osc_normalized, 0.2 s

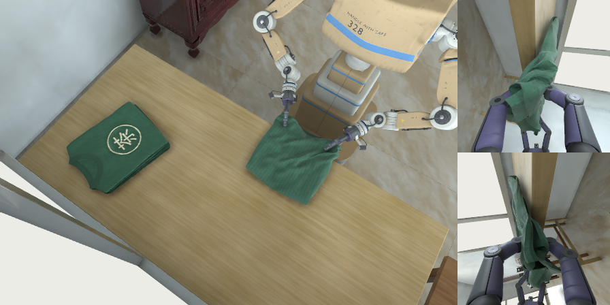R 537 -104 783, 87 44 -22, -24 1 -97, 4, tips 0 -14 145, 0 7 143. L 536 101 783, 88 -43 -22, 25 1 97, 4, tips 0 13 144, 0 -8 144. Base. Camera 1262 91 2117, -33 -22 -92, -57 82 1

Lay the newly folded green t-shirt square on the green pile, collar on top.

[-0.003, 0.000, 0.017, 0.000, 0.000, 0.000, 0.99, 0.000, 0.000, 0.000, 0.000, 0.000, 0.000, -0.001, 0.001, 0.017, 0.000, 0.000, 0.000, 1.00, 0.000, 0.000, 0.000, 0.000, 0.000, 0.000, 0.000, 0.000, 0.000]
